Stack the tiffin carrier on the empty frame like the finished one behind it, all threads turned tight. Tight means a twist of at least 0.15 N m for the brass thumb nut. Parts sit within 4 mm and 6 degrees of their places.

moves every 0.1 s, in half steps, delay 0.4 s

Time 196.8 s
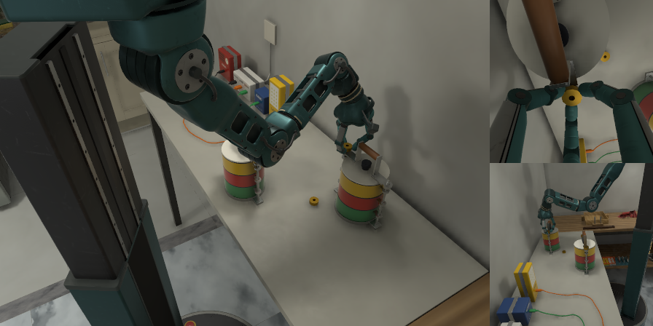C541 R564664463500600500404500529022t500481652i517510652m483510651e505626419

R501500498500392500500t500499501m501499501
R501500498500388500500t500499501m503498501
R500500500500396500500
R502500501501440498500t500502499i497498499m502499499
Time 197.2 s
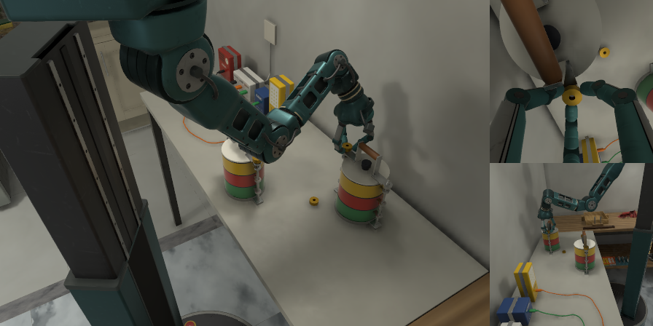C541 R564664463500600500403500523027t500479652i520511652m481511652e505624420

R501500498501492498500t500506497i493496497m506497496
R501500498500548500500t500509496i489494495m509495494
R500500500500590500500m510494495
R499498502500610500500
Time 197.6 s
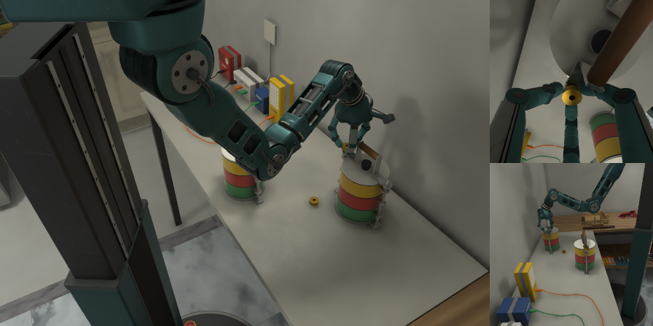C541 R564664463500600499413500451027t500478653i520511652m482510653e503629412

R499498502500610500500t500504499i493496497m507496497
R502498501500602500500t500501499i498499499m502499499
R502498501498580499500t500499500i501500500m499500500
R500498503498512499500m499501500
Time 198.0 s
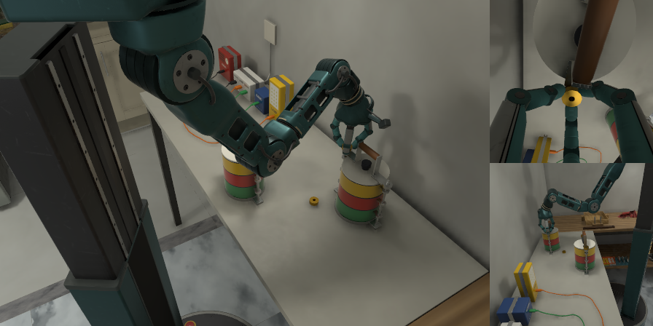C541 R564664462500600500400500490022t500482651i517510651m483510652e503629414

R499498502500440500500t500498500i501500500m499501500
R498500499499402502500t500499500
R500500497500392500500t500498501i501501501m501499501
R501500498500388500500t500500501i499499500m502499500
